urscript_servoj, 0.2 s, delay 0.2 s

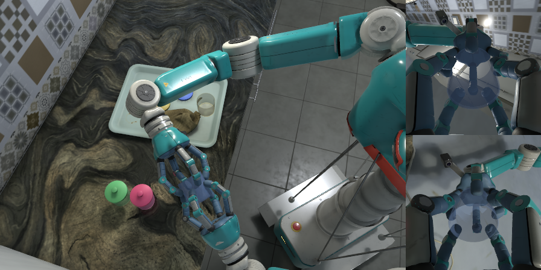R joints 56 43 -24 60 -55 88 93, 561 -207 1038, -7 95 -30, -24 28 93, 51, tips 0 -32 123, 32 0 123, 0 33 123, -33 0 123. L joints 65 -5 -34 36 -30 50 13, 559 -186 1040, 7 -95 30, 87 -9 -49, 47, tips 0 35 122, 35 0 122, 0 -25 120, -25 0 120. Torso joints 422. Camera 617 -8 1682, -18 -40 -90, -88 47 -3
servoj([0.9812, 0.7542, -0.4102, 1.0494, -0.9659, 1.5369, 1.6284]) # right
rq_move(152) # right
set_thumb([0.000, -0.032, 0.123]) # right
set_index([0.032, 0.000, 0.123]) # right
set_middle([0.000, 0.033, 0.123]) # right
set_ring([-0.033, 0.000, 0.123]) # right
servoj([1.1355, -0.0786, -0.5867, 0.6262, -0.5283, 0.8762, 0.2212]) # left
rq_move(161) # left
set_thumb([0.000, 0.035, 0.122]) # left
set_index([0.035, 0.000, 0.122]) # left
set_middle([0.000, -0.025, 0.120]) # left
set_ring([-0.025, 0.000, 0.120]) # left
set_torso([0.422])

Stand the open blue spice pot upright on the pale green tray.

servoj([0.9829, 0.7559, -0.4097, 1.0447, -0.9648, 1.5415, 1.6271]) # right
rq_move(185) # right
set_thumb([0.000, -0.025, 0.121]) # right
set_index([0.022, 0.000, 0.119]) # right
set_middle([0.000, 0.021, 0.119]) # right
set_ring([-0.020, 0.000, 0.119]) # right
rq_move(187) # left
set_thumb([0.000, 0.036, 0.122]) # left
set_index([0.035, 0.000, 0.123]) # left
set_middle([0.000, -0.026, 0.120]) # left
set_ring([-0.026, 0.000, 0.120]) # left
